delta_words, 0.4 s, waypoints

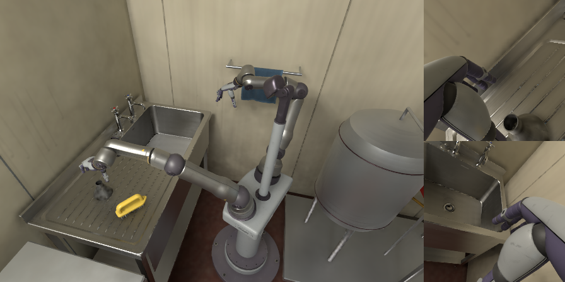R 97 768 1294, 0 100 0, -80 0 60, 106, tips 16 -12 136, 28 115 137, 6 116 138, -18 116 134. L -568 904 817, -14 99 9, 85 17 -51, 106, tips 17 12 136, 28 -115 137, 6 -116 138, -18 -116 134. Camera 1953, 1 64 77, 100 -1 0

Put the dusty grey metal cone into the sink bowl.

R right 0 tipaway 0 L left 11 down 141 away 4 tipnear 5 tipright 8m500501500r500502500
